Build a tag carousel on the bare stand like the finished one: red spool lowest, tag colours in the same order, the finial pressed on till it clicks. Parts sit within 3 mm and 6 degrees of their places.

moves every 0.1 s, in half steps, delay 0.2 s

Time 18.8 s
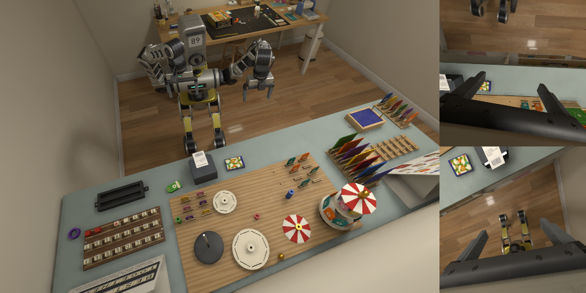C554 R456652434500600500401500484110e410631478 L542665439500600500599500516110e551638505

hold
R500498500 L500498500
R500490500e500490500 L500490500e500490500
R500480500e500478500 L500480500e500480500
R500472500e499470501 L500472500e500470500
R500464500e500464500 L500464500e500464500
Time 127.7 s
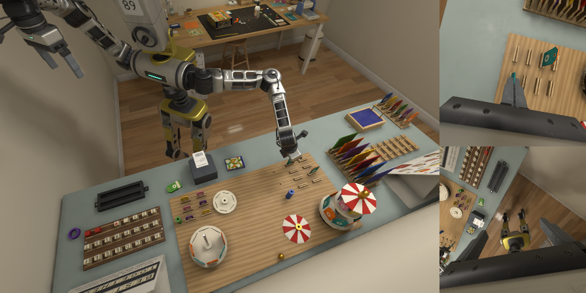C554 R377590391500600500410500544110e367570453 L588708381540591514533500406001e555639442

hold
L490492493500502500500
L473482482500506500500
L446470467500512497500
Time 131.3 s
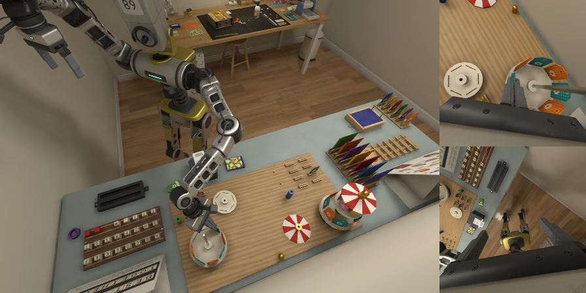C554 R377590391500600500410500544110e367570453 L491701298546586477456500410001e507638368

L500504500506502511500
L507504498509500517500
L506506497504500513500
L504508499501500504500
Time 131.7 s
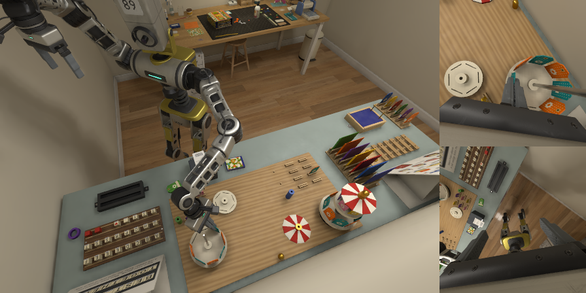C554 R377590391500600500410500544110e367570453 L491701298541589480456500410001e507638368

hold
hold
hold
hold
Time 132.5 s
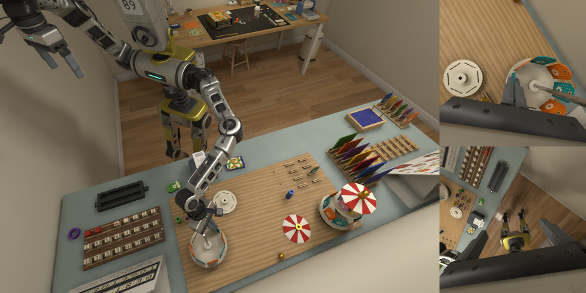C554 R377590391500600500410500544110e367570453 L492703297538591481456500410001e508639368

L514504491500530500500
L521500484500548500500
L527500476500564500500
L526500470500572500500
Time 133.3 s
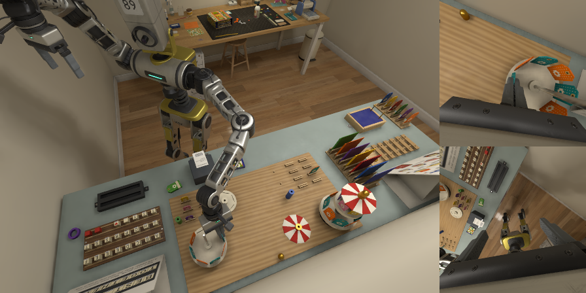C554 R378590391500600500410500544110e367570453 L499704289516591461408500461001e520639375

hold
hold
L500500500500500500519
hold
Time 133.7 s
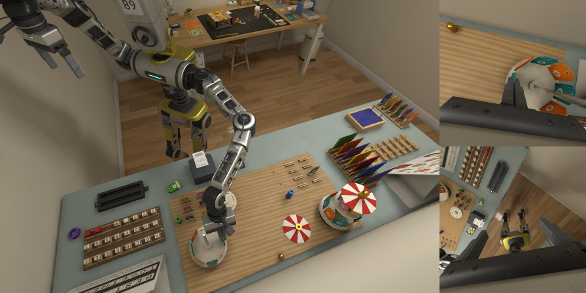C554 R377590391500600500410500544110e367570453 L500704288513591460405500470001e521640375

hold
hold
L500498500
L500486500
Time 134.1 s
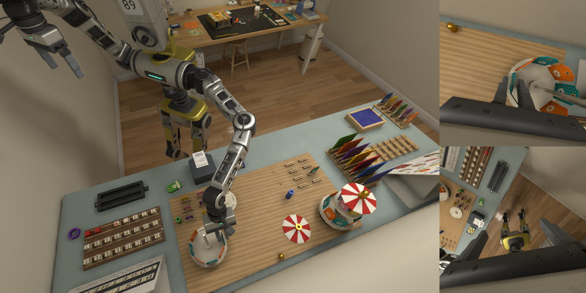C554 R377590391500600500410500544110e367570453 L500704288513591460405500470020e521640375

L500470500
L503442503
L513424510500498500500
L541434526500496500500
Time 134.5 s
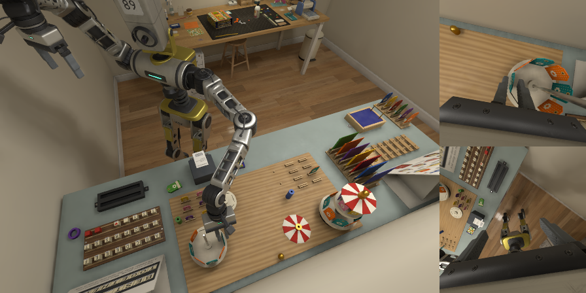C554 R377590391500600500410500544110e367570453 L500697288513591460405500470020e523637376

L570460546500494500500
L591482561501492501500
L600496569501492501500
L606500572501492499500
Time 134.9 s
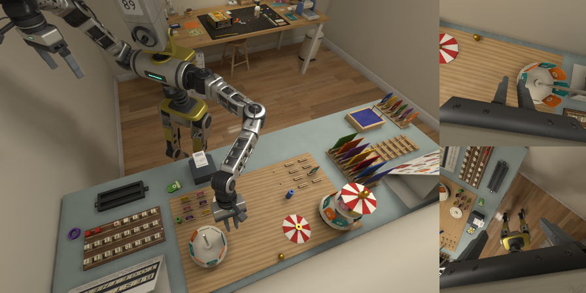C554 R377590391500600500410500544110e367570453 L511687296514590460406500466020e530635382

L607502573501492499500
L606502572500490500500
Re500502500 L606500572500484500500e541512581
L606500572501470501500e529516570
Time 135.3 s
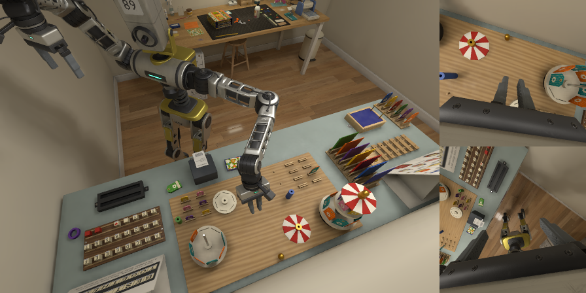C554 R377590391500600500410500544110e367570453 L537687314517590461409500459020e547636404

L606502572501456501500
L607500573500446500500
L607500573501440499500
L607500573501438499500e508506538
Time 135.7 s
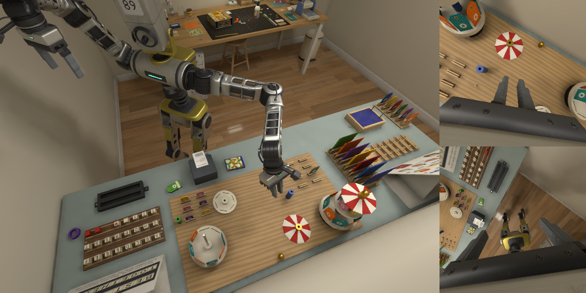C554 R377590391500600500410500544110e367570453 L557687328526591467421499438020e552638416

L607500573500438500500e506508531
L606504572500438500500e503506525
L604512571501438499500
L599532568501440499500
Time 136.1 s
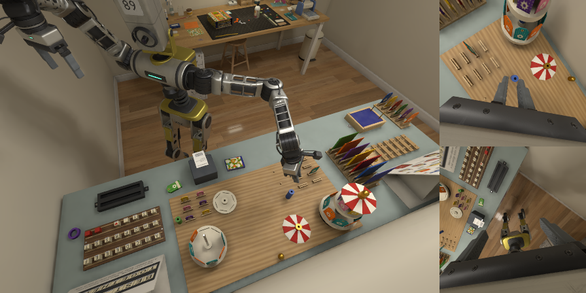C554 R377590391500600500410500544110e367570453 L584687346539591484463499407020e554640426

L593552565501440499500
L587562562499440499500e498506482
L581564557499442499500e494510469
L563552544500456500500e491508466
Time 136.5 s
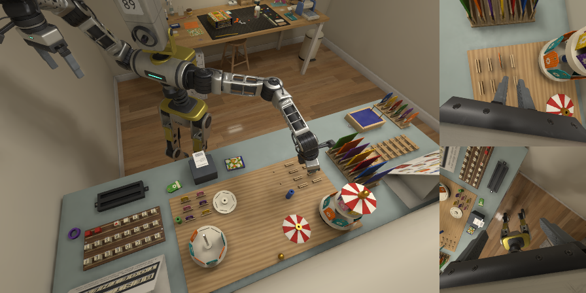C554 R377590391500600500410500544110e367570453 L604697361542591504509500400020e554640425

L541532529500472500500
L520516514500486500500
hold
hold
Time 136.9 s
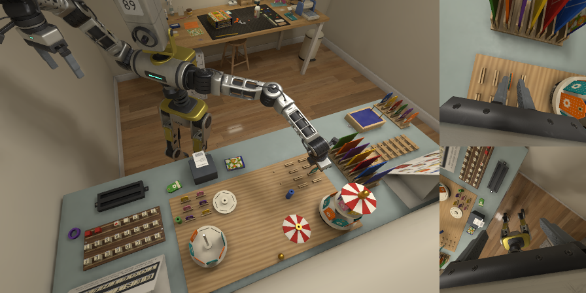C554 R378590391500600500410500544110e367570453 L614705368540591514533500406020e553641420

hold
L497508500
L497516500501500499500
L496526499
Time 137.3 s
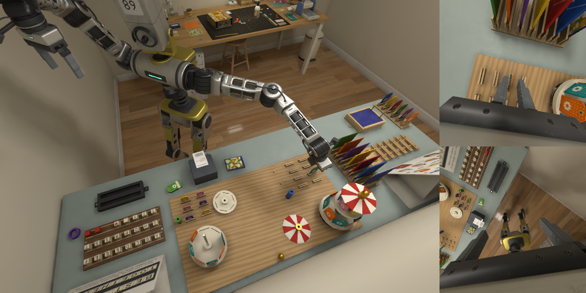C554 R377590391500600500410500544110e367570453 L614706368540591514533500406020e552641419

L496532499
L496526499
L497514500
L500506500
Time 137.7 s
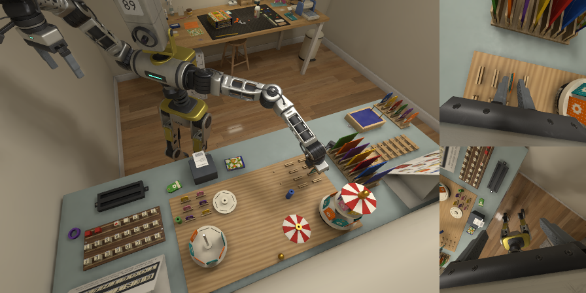C554 R377590391500600500410500544110e367570453 L613712368540590514533500406020e552641417

hold
hold
hold
L499500501500500500480
hold
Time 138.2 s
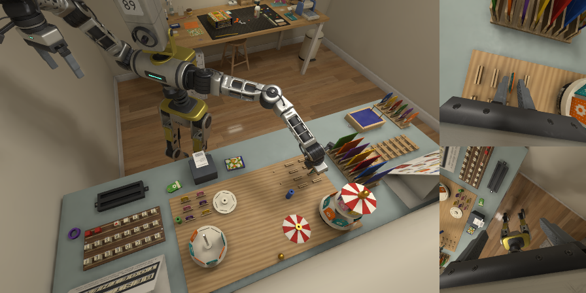C554 R377590391500600500410500544110e367570453 L613713368540590514533500406020e552641416

hold
hold
L500492500
L500476500
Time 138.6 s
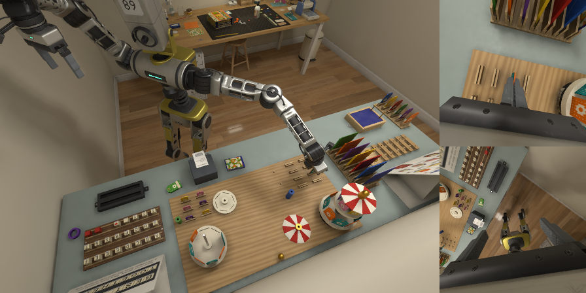C554 R377590391500600500410500544110e367570453 L613713368540591514533500406001e552641417

L501472501
hold
hold
hold
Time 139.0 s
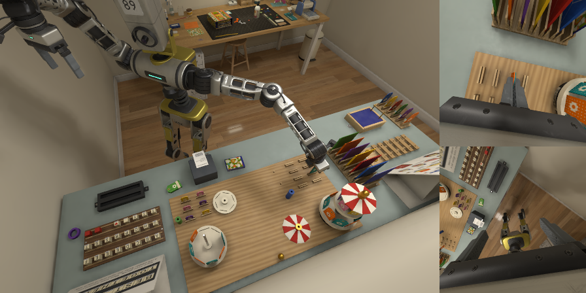C554 R377590391500600500410500544110e367570453 L613708368540591514533500406003e552641418

hold
hold
L497500500500500494508
L494500500503498489500
L496500501
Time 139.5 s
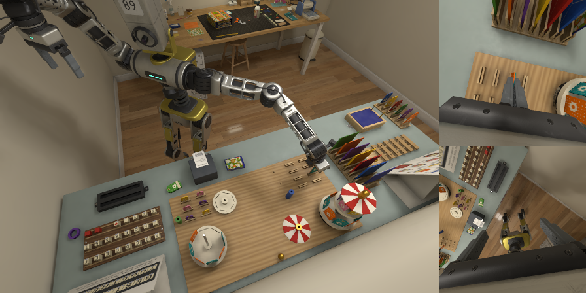C554 R377590391500600500410500544110e367570453 L613708368540590514533500406003e552641418

L497504500
hold
L501504499
hold
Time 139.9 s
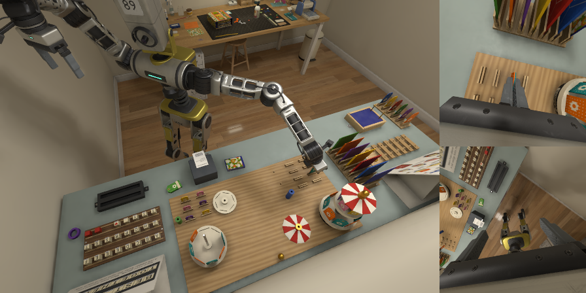C554 R377590391500600500410500544110e367570453 L612709368545588516534500406003e553640419

L501504499
L500506497
hold
L500508497
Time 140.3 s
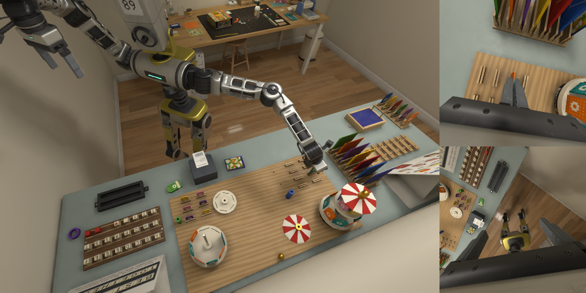C554 R377590391500600500410500544110e367570453 L613709368544588516534500406003e552640419

L501510499
L501514499499502504508
L503518497497502506500
L503522497496500507500
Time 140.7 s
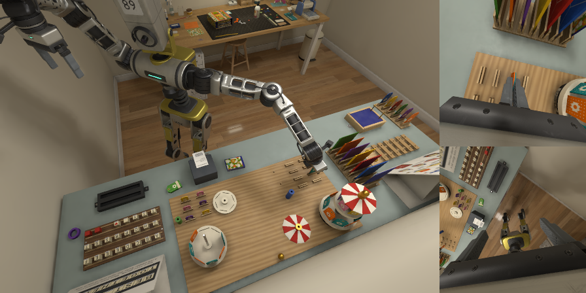C554 R377590391500600500410500544110e367570453 L613709368545588516534500406004e552640418

L503522500497500506500
L503520500499500504500
L503516500
hold
